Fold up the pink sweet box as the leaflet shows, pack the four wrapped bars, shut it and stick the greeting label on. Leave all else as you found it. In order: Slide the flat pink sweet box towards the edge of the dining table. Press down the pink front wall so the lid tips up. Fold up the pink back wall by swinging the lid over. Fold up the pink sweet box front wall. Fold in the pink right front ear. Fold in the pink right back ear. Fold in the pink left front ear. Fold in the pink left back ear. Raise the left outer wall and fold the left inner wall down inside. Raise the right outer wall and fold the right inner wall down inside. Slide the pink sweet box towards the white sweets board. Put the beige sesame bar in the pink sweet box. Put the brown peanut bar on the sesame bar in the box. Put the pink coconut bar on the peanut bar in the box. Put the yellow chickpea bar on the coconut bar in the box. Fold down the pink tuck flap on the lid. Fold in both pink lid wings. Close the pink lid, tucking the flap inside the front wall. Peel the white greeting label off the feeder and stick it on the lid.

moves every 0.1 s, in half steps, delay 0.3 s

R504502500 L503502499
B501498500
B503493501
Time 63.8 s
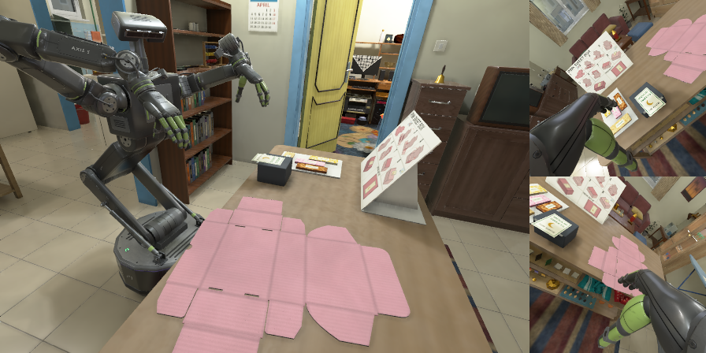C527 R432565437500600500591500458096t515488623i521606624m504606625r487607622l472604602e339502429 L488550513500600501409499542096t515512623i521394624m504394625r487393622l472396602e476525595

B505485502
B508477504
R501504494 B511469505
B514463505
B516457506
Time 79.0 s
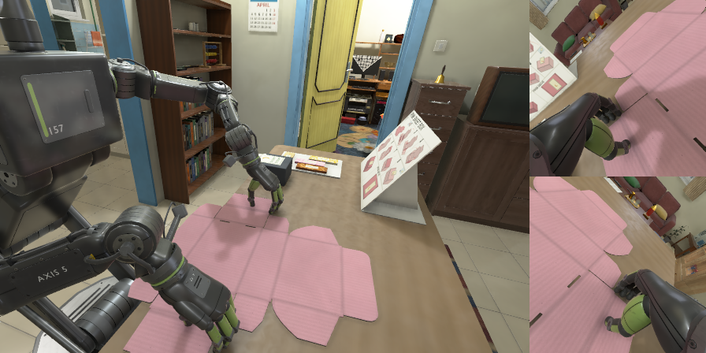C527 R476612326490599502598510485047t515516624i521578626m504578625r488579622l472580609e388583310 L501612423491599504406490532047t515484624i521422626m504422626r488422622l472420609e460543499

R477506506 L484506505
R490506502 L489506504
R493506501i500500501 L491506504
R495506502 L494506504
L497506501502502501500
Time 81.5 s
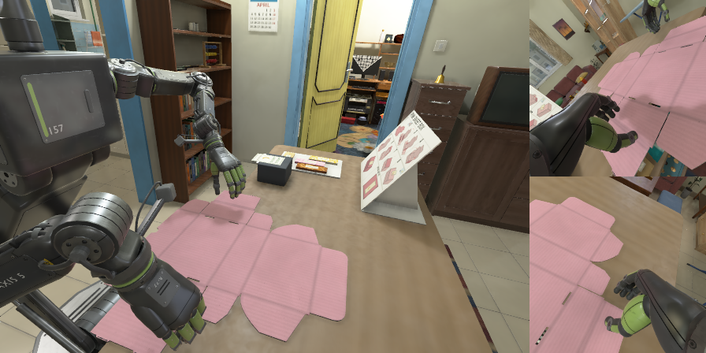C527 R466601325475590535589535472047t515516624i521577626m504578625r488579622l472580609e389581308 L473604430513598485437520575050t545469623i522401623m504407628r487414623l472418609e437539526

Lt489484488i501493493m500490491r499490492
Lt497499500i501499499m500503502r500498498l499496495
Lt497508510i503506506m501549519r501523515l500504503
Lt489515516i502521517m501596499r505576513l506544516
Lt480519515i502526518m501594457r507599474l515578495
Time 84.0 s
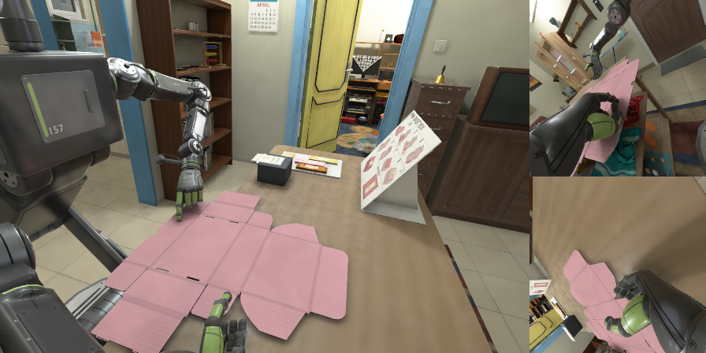C527 R491597320521503598531594490047t515516624i521577626m504578625r488579622l472580609e410569316 L443621421507594466484535592000t533422594i529390621m505460564r491462559l478462555e435549525

hold
L503502499
hold
hold
Li500502501
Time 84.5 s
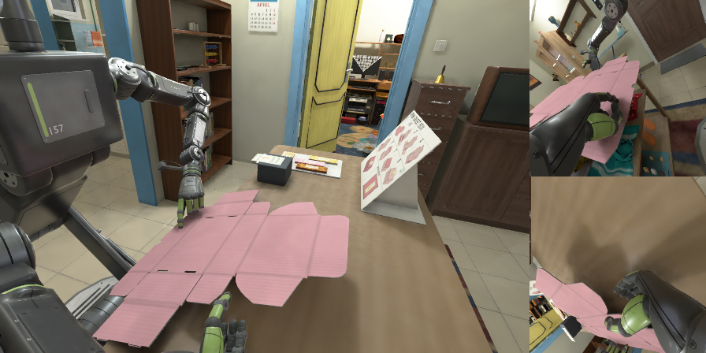C527 R491598320521504598531595490047t515516624i521577626m504578625r488579622l472580609e410569316 L443626420507594466483535592000t533422594i529390621m505460564r491462559l478462555e434553524

R506506496
R507506495
hold
hold
hold
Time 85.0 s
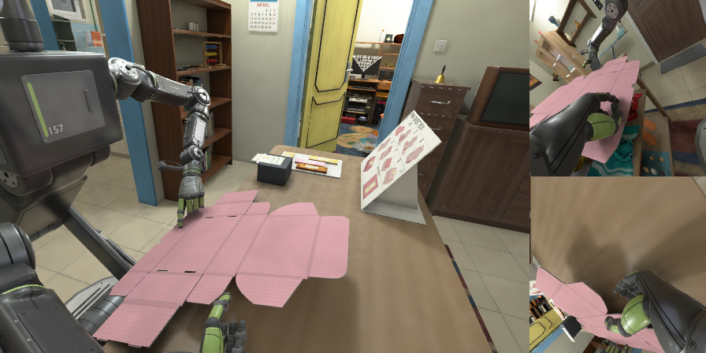C527 R491598320521504598531595490047t515516624i521577626m504578625r488579622l472580609e410569315 L443626420507594466483535592000t533422594i529390621m505460564r491462559l478462555e434553524

R511506514
R516510535501500503500
R524510555
R527506565 Li499502500
R531504572
R528504568e487532525
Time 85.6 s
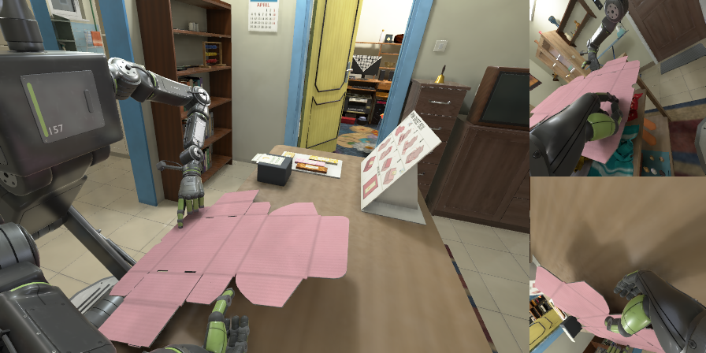C527 R492598323521504598530595490047t515516624i521577626m504578625r488579622l472580609e410571317 L443626420507594466483535592000t533422594i529390621m505460564r491462559l478462555e434553524

R519504541e485522508 L503500499i499502501
L502496501i499503501
R504502496 L500490500i499502501
L500482500
L495460502i500500501
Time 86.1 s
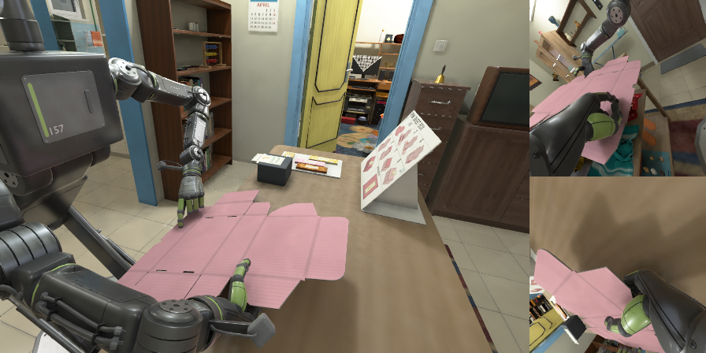C527 R497599340521504598530595490047t515516624i521577626m504578625r488579622l472580609e411576324 L443626421506594466483535592000t533422594i529391621m505460564r491462559l478462555e434553524

L492440498500498500500i501499500e496456516
L501454476502478501500i501498499e499496502
L516476450499454502500e501552480
Ri499501499 L522488435499440502500
L530486423498432499500
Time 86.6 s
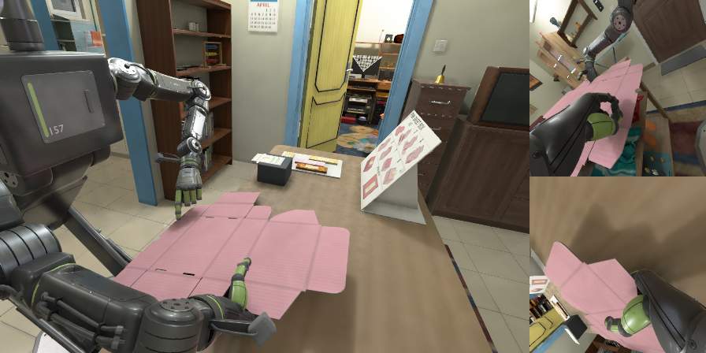C527 R497599340521503598530595490047t515516624i521577626m504578625r488579622l472580609e411576324 L441617421507594466483534592000t533422594i528392622m505460564r491462559l478462555e434547526

L533488413498428499500
L535488408498426499500
L537488404500426500500
Ri501499501 L535492408502430501500e494592313
L522512439502456501500e490550378
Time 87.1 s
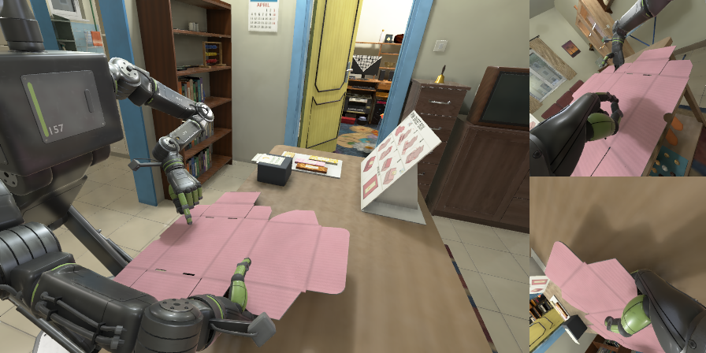C527 R497599340521504598530595490047t515516624i520578625m504578625r488579622l472580609e411576324 L448612404522594474438534571000t533422594i529390621m505460564r491462559l478462555e439570509

L507534477e486522461
L501546498e485512503
L502542501e487508509
L503528499e490506506
L503514499500500500500i500501501e495504502
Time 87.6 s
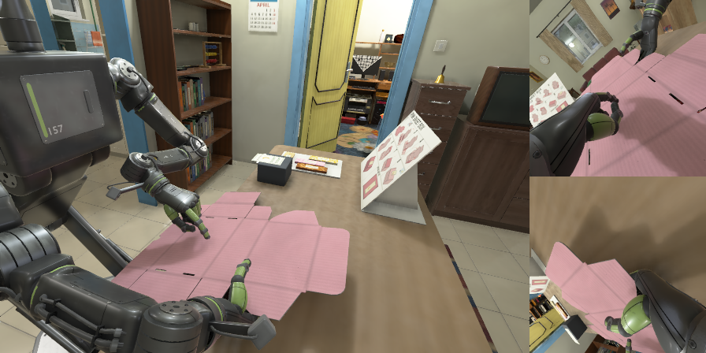C527 R497599340521503598530595490047t515516624i521578626m504578625r488579622l472580609e411576324 L455613387531594487413534535000t533422594i529390621m505460564r491462559l478462555e439590475

hold
Ri499498499 L503508499
Li500503501
Rm500499500
Ri500498500 L503514499i500504501
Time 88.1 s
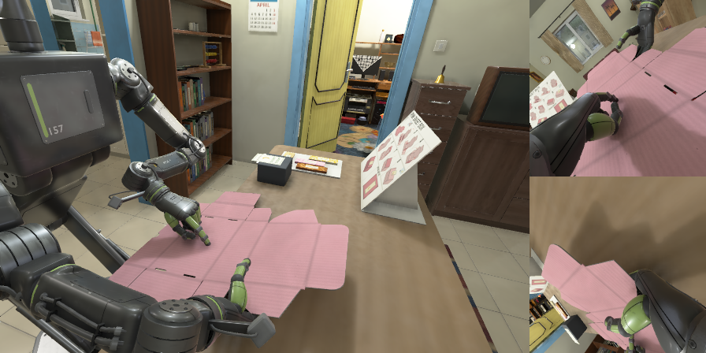C527 R497599340521503598530595490048t515516624i521579626m504578625r488579622l472580609e411576324 L455618387533593486413535535000t533422594i529388621m505460564r491462559l478462555e437591476

L503518499i500504502
Ri500497500 L502520501
Rm500498500 L502522501i500506502
L504522500
L504522500i501508503
Li501507503
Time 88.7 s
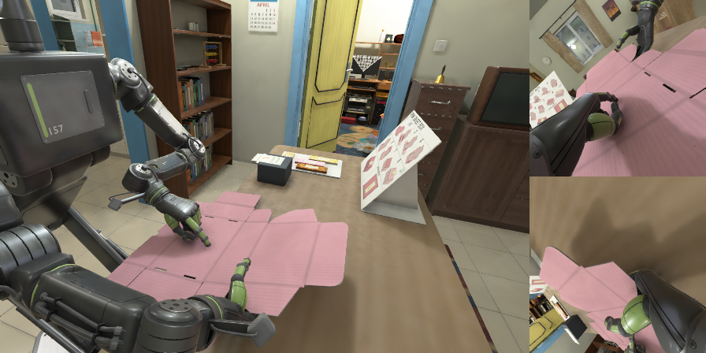C527 R497599340521504598530595490048t515516624i521578625m504579625r488579622l472580609e411576324 L455619387533593485414536535000t533422594i528387620m505460564r491462559l478462555e437591477

Rr500498500 L502518501
Ri501498500 Li501509504
Rm500497500 Li501510504
R503500499502500496500 Lt500500501i500511504
R492492503501498476500r500497499 L502520501i500512504
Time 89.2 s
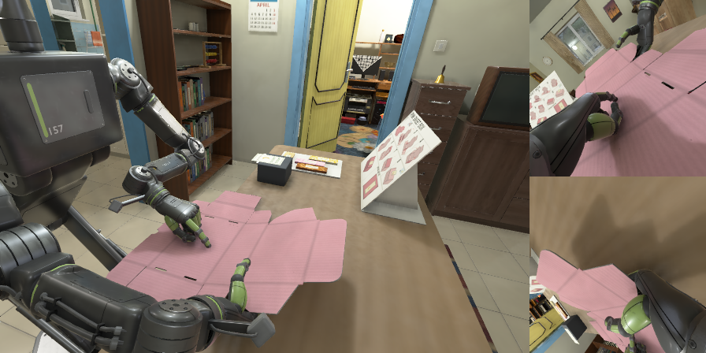C527 R497599340521504598530595490047t515516624i521577625m504579626r487579622l472580609e411576324 L455620387534593485414537534000t533422594i529386619m505460564r491462559l478462555e436591477

R477484506501494453500 L502524501i500512505
R469480509502492443500m500498499 L502526501i500513505
R467480508500492442500i499499500m500498499e434556511 L502526501
R461476511493494443500e425552507 Lt500502502i501512504
R451468518484496443500e417554514 L502526501t500503503
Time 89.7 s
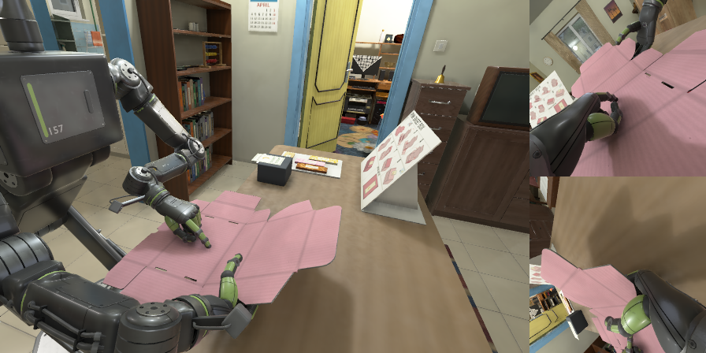C527 R495596341519499598546588491047t515516624i522577625m504578626r488578621l472580609e405582325 L455620387535593484414538534000t533421593i529387620m505460564r491462559l478462555e436592477

R436468524482498444500e409556525 L502528501i501513504
R425472529481500445500 Lt500504504i501514504
R411486534480500443500r500500501 L501528503
R403500536479500440500i500501500e374544537 Lt500505505i500516505
R406516535481500445500e377534539 L501530503t500505506i500517505
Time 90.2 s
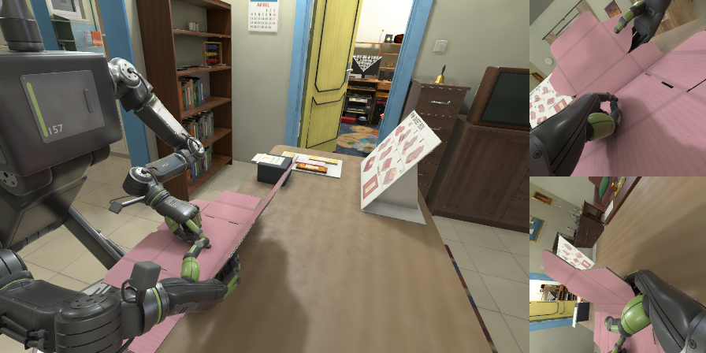C527 R480587346514501599588546487047t515516624i521577625m504578625r488578621l472580609e388595329 L455620387535592484414538534000t533420592i529387620m505460564r491462559l478462555e436592477

R417528532484498452500e389520538 Lt499506506
R430540527486498457500m500501500r500497500l500499501e404510534 Lt499506507i500518505
R444544521488498462500e417504527
R469534513492500476500r500496499e445502519 L501530503t499507507i500518505
R496514500498500495500l500498500e478500504 Lt499507508i500519505
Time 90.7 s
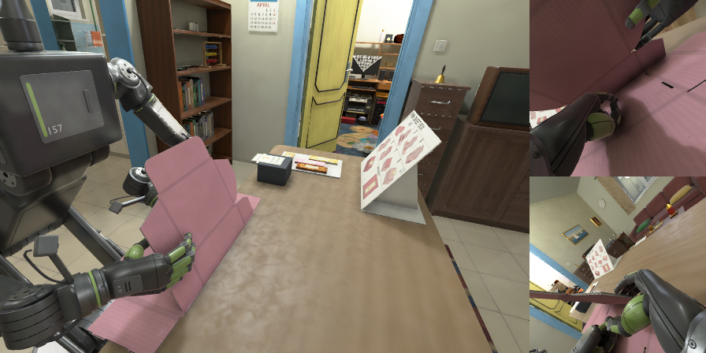C527 R457587354517510598599500483046t515516624i521577625m504576625r487580622l473581609e360604338 L455620387535592483414539534000t533420592i529387620m505460564r491462559l478462555e436592478

R538482474508498524500r500497499
R575458444519498550500 Lt500507508i500519505
R602462415526500569500r500499500
R604482396526500576500r500501500 Lt500507508i500519505
R584504379524500568500l500501500 Lt499507508i500519505
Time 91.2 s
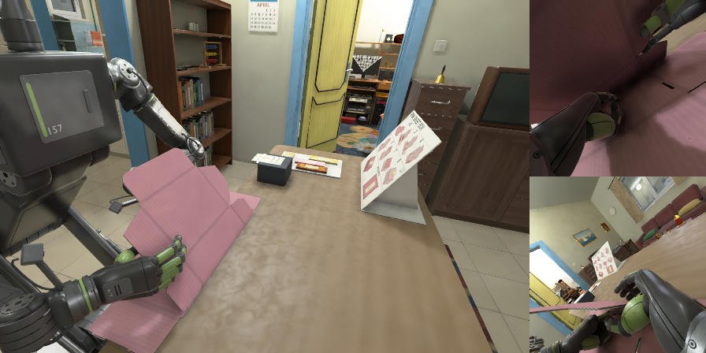C527 R454590353517512598598492484047t515516624i521577625m504577625r488577621l473579609e354604338 L455620387535592483414538533000t533421593i529389621m505460564r491462559l478462555e436592477

R556518376521502556500 Lt499507507i500519505
R529516416512502533500r500501500 Lt499507507i500519505
L500530504
R504506497 Lt500507507i500519505
hold
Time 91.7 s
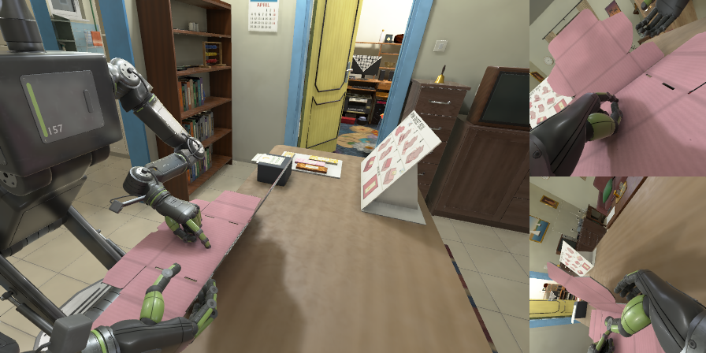C527 R474587325514499599586550489047t515516624i521578625m504577625r487577621l473580609e379589313 L456620386535592483414538533000t533422594i529390621m505460564r491462559l478462555e436592477

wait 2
Lt499507506
R507506499
hold
R504504500 Lt499506506
hold
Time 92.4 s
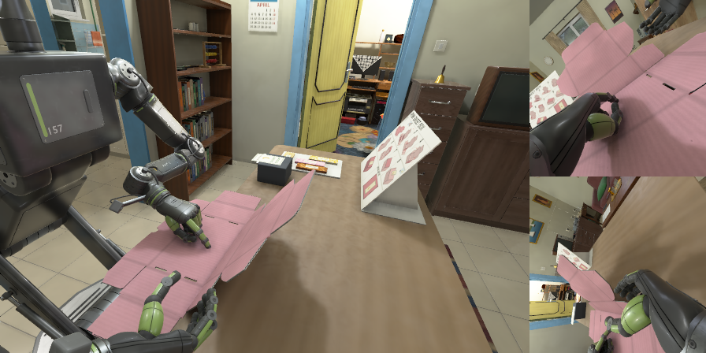C527 R474587324514499599585552489047t515516624i521578625m504577625r487578621l473580609e381587311 L456620386535592484414538533000t533422595i529391621m505460564r491462559l478462555e436591477

hold
Rt504502501i500504500m500501501
Rt528516499i501519499m500511502r500505501l499501500 Li500518504
Rt549538487i503541491m500539500r499520501l497508498
Rt548558469i505555475m500560488r497543494l493521493 Lt499505506i500517504
Rt520566456i504540477m500558477r496554480l490532484
Rt492553462i503521485m501535478r496542477l491530481
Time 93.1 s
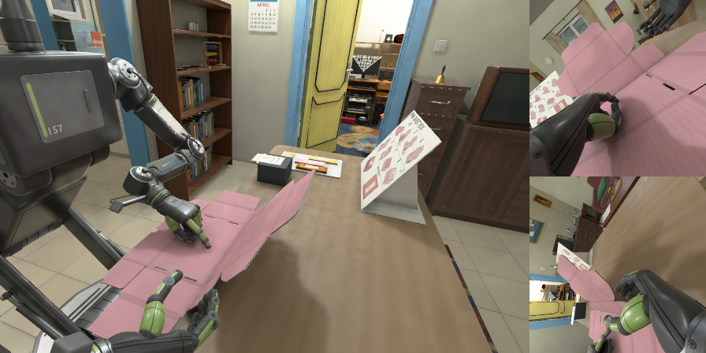C527 R474588324514499599585552489048t524519625i521584626m504581626r487579621l473580609e381587311 L456620386535592484414538533000t533423595i529391622m505460564r491462559l478462555e436591477

Rt485530478i501508492m501515487l494521484
Rt490511493i501502498m500503497r499507494l498509492
Rt498496506i501495504m500480514r500492507l499502498
Rt493488514i502483513m500423520r503449522l503477515
Rt484482517i503482513m501394482r506405499l511434511 Lt499505505
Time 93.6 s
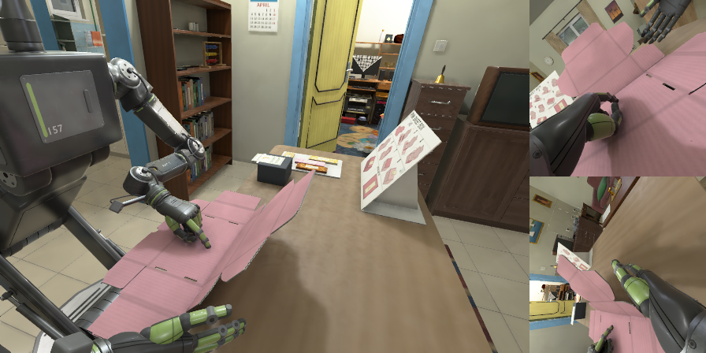C527 R474588324514499599585552489031t562600576i526641600m504651604r483641601l461619589e381587311 L456620386535592484414538534000t533422595i529391621m505460564r491462559l478462555e436591477

Rt476483512i502483511m501418444r507411456l517420477
Rt482489505i501491504m501465446r507452441l512445452 Lt499504505
Rt491493502r502489463 Li500516505
Rt498497500i500498500m500500493l502500483
Rt499498501m500501495r500500494l501501495
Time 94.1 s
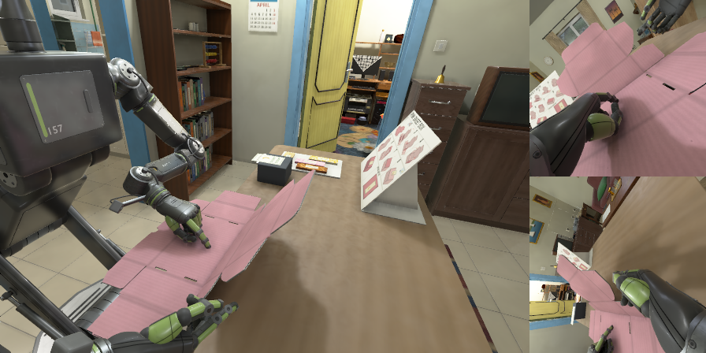C527 R474588324514499599585552489000t543585593i529617619m505544593r488547600l470554597e381587311 L456620386535592484414538534000t533422595i529391621m505460564r491462559l478462555e436591477

R505500498 L498526504
R505486498t500499500e487488503 L498512504i500516504e496484500
R505468498t499500499i501503498e487470503 L498494504i500517504e496466500
R503454499t500500499e487460500 L499474502i500515504e497456501
R502454501e486460497 L499462502t501498498i499512503e498458499
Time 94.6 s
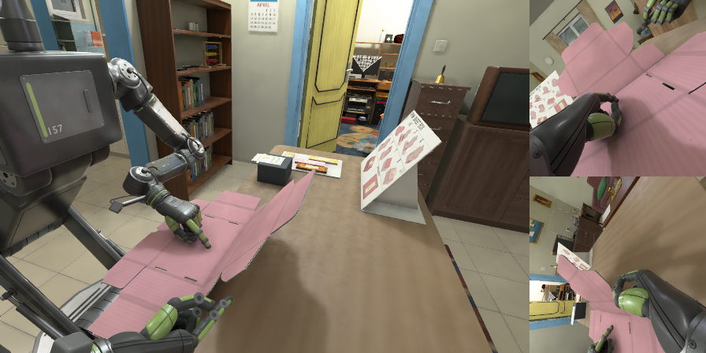C527 R474587324514499599585552489000t533579595i528607624m505540565r490537561l478538555e381587311 L456620387535592484414538534000t533422595i529390622m505460564r491462559l478462555e436592477

R502458501i500504498e486462497 L502458501t501496496i499501500e498458499
R503470499e486464502 L503468499t501496496i500488497e495460502
R503488499e487480503 L504486500t500498497i500485496e495476502
Li500490497
Li500495498
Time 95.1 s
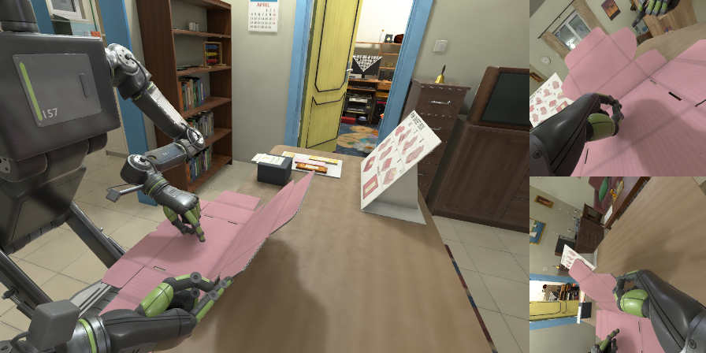C527 R475577324514499599585552489000t533578594i529606624m505540564r490537559l478538554e381577311 L455613387532594487413535535000t532425598i529406626m505460564r491462559l478462555e436581477

hold
hold
R479496501 L502478501
R453494501496498498500 L503460504502504501500
R435506505482492482500 L514468516505530507500
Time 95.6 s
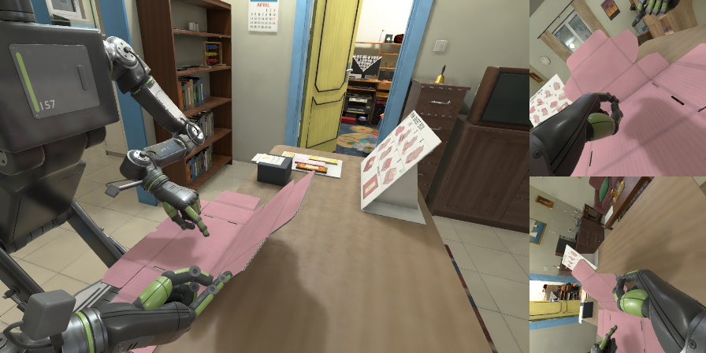C527 R474574324514499599585552489000t533578594i528606624m505540564r490537559l478538554e381574312 L455610387532594487413534535000t533422594i529391622m505460564r491462559l478462555e436578477

R428518509466486465500 L525490531509558513500e550422595
R429526511457482456500 L535498538510572516500
R433526509456480453500 L536500534511574519500
R439524505461480458500 L535500524509568518500
R445520501465482462500 L534498517508562515500
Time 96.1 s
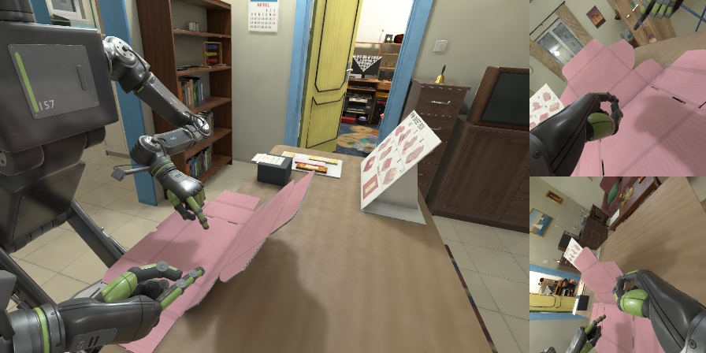C527 R461575325509510599591539487000t533578594i528606624m505540564r490537559l478538554e369577311 L457603390524596485421529554000t533422594i529390621m505460564r491462559l478462555e442569486

R454518502470486467500 L533500514506554514500
R463516502475488474500 L529500508505546512500e542410497
R470512501478490478500 L527502505506538510500e540416482
R473512500480490478500 L527502505506534510500e531432478
R471512499480490478500 L525504504506534510500e519462480
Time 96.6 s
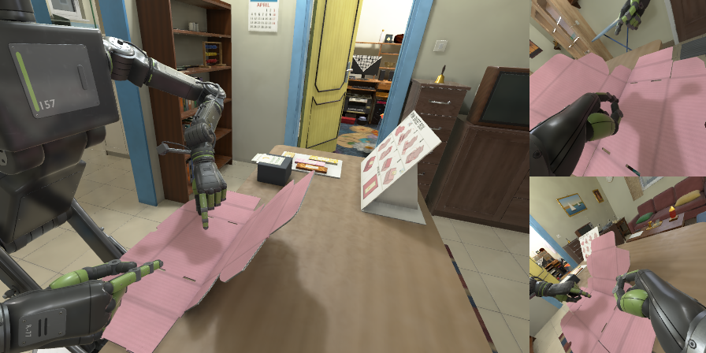C527 R444581326504542591600498496000t533578594i528606624m505540564r490537559l478538554e355579314 L464603397501599485463514592000t533422594i529390621m505460564r491462559l478462555e455543500

R469512500478488478500 L527504500506538510500e508502479
R469510500477488475500 L526504497506542510500e501528480
R470510501475490474500 L524506497504542511500
R460522522472494472500 L517510497503530508500
R443536550468502470500 L510514498501514503500
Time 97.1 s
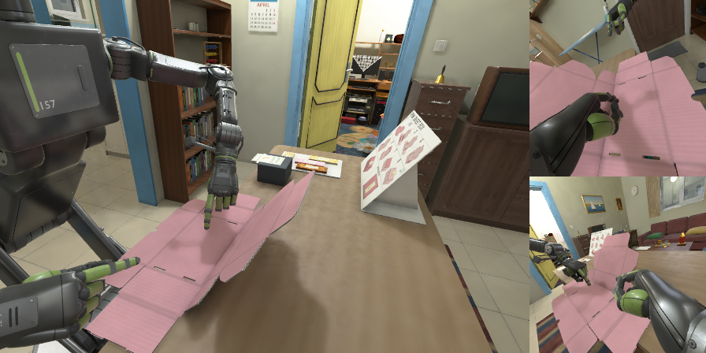C527 R437584325506557582598480507000t533578594i528606624m505540564r490537559l478538554e348580316 L469603398490599492491507599000t533422594i529390621m505460564r491462559l478462555e462530493

R433546567464508469500 L504520502
R433546571463508468500 L501520503
R435546570463508468500 L503522499
R436546569463508468500e395462637 L505522498
R434544568462508469500e387432617 L505522498
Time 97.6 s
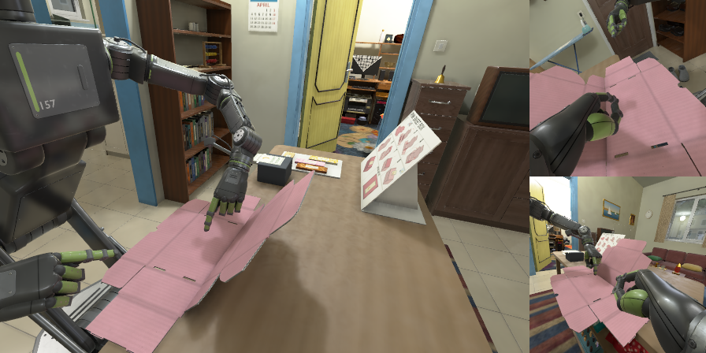C527 R423592333524575562588456520000t533578594i528606624m505540564r490537559l478538554e330583331 L473605398482598498516505599000t533422594i529390621m505460564r491462559l478462555e463537487

R435544566462508469500e391410600 L504520500
R452550563470502476500e422422566 L503526499
R476558555480492486500e455452522 L504532500
R494544535490490493500e479476498 L505526498
R500520513 L505512498
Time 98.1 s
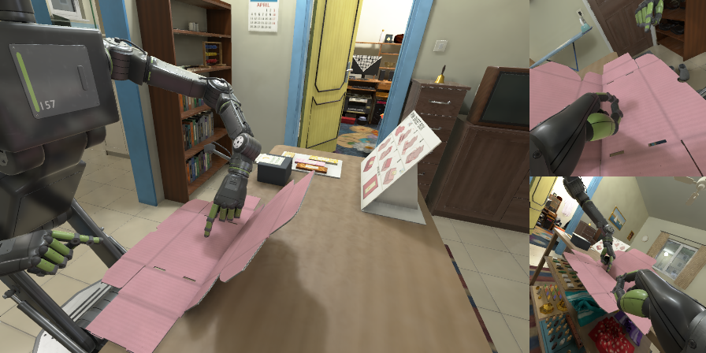C527 R405603351551580531574440532000t533578594i528606624m505540564r490537559l478538554e303572362 L473610398482598498516505599000t533422594i529390621m505460564r491462559l478462555e463539485

R501506503
hold
hold
hold
hold
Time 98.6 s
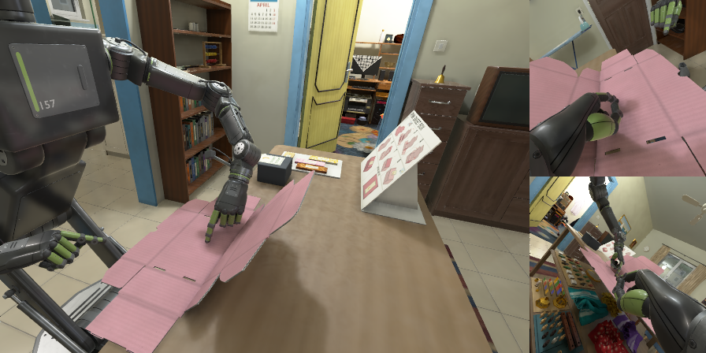C527 R402611358556579525568439540000t533578594i528606624m505540564r490537559l478538554e298566363 L473614398482598497516505599000t533422594i529390621m505460564r491462559l478462555e462542484

R501500498
L504504500
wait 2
L503504499
L503508499
L503514499
L503516499
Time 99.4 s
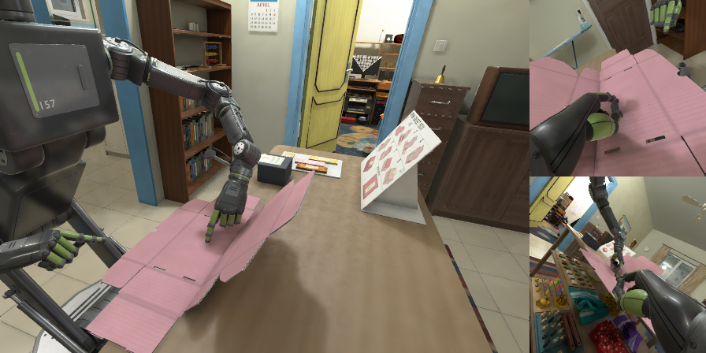C527 R402611358556579525568439540000t533578594i528606624m505540564r490537559l478538554e298566363 L473614398482598498516505599000t533422594i529390621m505460564r491462559l478462555e462542484

L503520499
L503522499
L501522498
Li498503501
Li497504502
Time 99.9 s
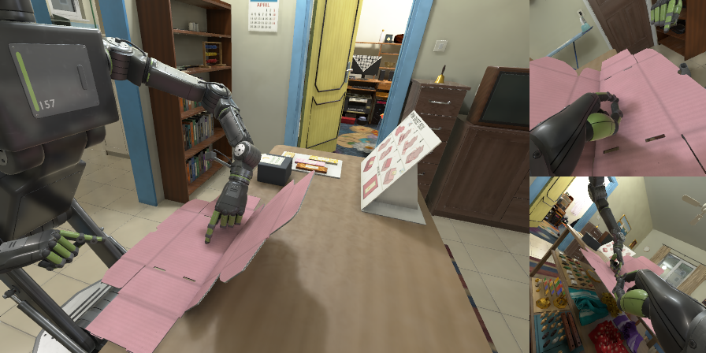C527 R402611359556579525568439540000t533578594i528606624m505540564r490537559l478538554e298566363 L473616398482598496516507598000t533422594i530389621m505460564r491462559l478462555e461543484

L500518500i497504502
hold
Li496505502
L502522501i496506503
R515528519495498497500e496496500 L502524501i496507503
R531564545488494492500e507508486 Li496508503
R540586558485492490500e519520480 L502524501
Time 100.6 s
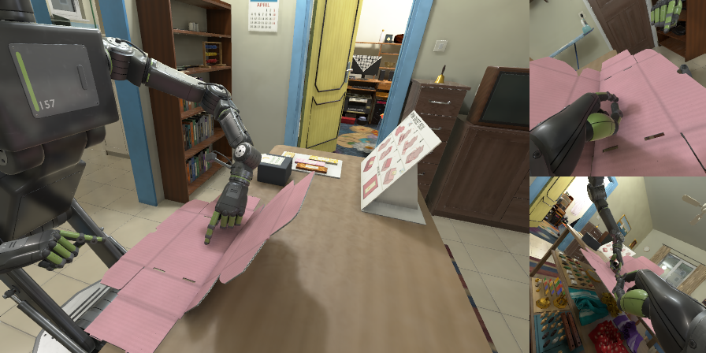C527 R402611358556579525568439540000t533578594i528606624m505540564r490537559l478538554e298566363 L473616398482598494516509598000t533422594i530387620m505460564r491462559l478462555e461544484

R542588559485492490500e527528482 L502526501i496510504
R549560536490494493500e530530481
R558518500e529526474 L501526503i495511504
R550482485
R529460488 Li495513505
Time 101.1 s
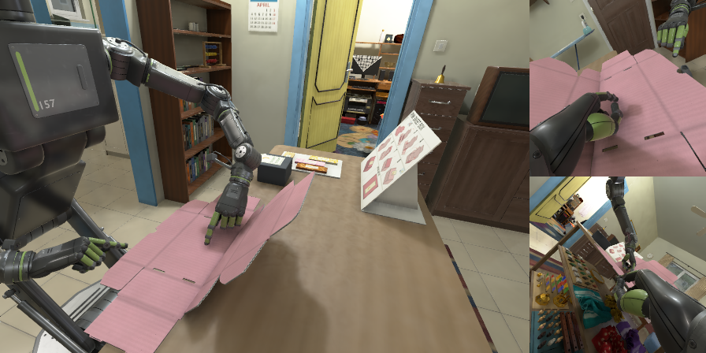C527 R409626370560577521561439550000t533578594i528606624m505540564r490537559l478538554e304572358 L473617397481598493516510598000t533422594i530386620m505460564r491462559l478462555e461545484

R516448495l500500501 L498528504
R515446497 Li497515505
R530444490
R550442481
R568454476 Li499517505
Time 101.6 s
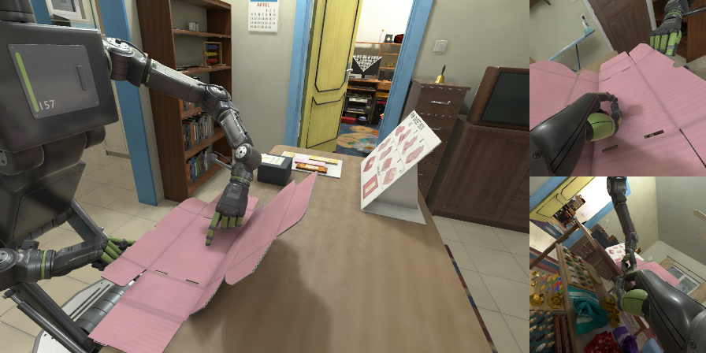C527 R418624369561576520560438551000t533578594i528606624m505540564r490537559l478538554e308576350 L473617397481598492516511598000t533422594i528386620m505460564r491462559l478462555e461545484

R578474474i500504498 L499530506i499518505
R579496473i499505497r500501502 Li500518506
R572520474i498506496r500501500
R556522479i497505496 Li500519506
R536522487i497504496 Li499520506
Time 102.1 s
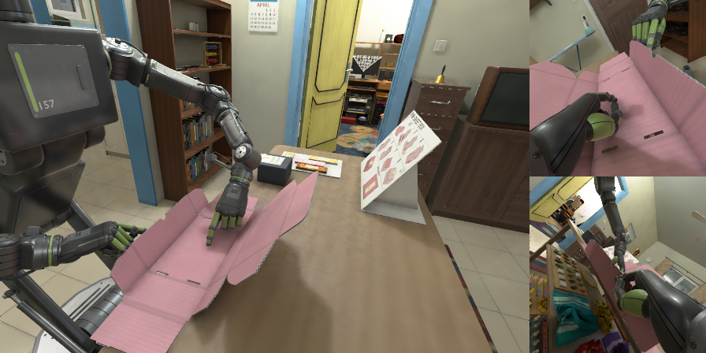C527 R430609365562576520559438552000t533578594i530605625m505540564r490537558l478538555e316579339 L473616397482598492515511598000t533422594i527387620m505460564r491462559l478462555e460545484

R492504494499502502500i497502497 Li499520506
R445480499i497501498 Li499521506
R410484488494492512500i497500498
R396506472486478524500i498499500e421428449 Li499522506
R422516472486478522500i499498501
